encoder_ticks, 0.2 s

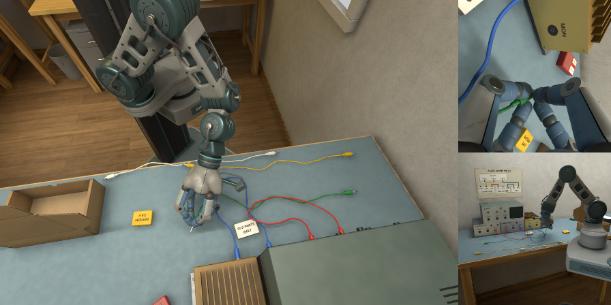R joints 84 -101 36 127 51 11 121, 436 -327 74, 23 -73 -64, -54 -64 54, 10, tips 0 -19 156, 10 0 152, 0 11 152, -18 0 156. Torso joints 573. Base. Camera 606 -381 664, -33 41 -85, 79 61 -1
3001,902,2454,3491,2633,2170,3425,10,0,-19,156,10,0,152,0,11,152,-18,0,156,573,0,0,2048

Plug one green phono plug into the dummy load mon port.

3024,900,2436,3530,2603,2061,3361,0,0,-11,152,6,0,150,0,7,151,-6,0,150,573,0,0,2048
